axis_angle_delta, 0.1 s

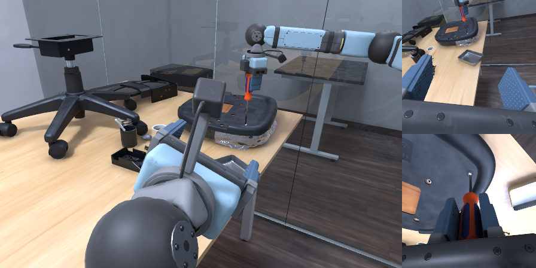R 673 -500 230, -2 -1 -100, -74 67 0, 29. L 480 181 320, 21 -97 -7, -91 -17 -38, 94. Camera 338 455 492, 45 -79 -42, -86 -50 2

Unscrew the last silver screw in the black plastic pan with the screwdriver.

right position: 0.6 -0.2 -0.4; rotation: 0.01 -0.02 1.00 23.0; gripper: 2.0
left position: 0.1 0.0 0.0
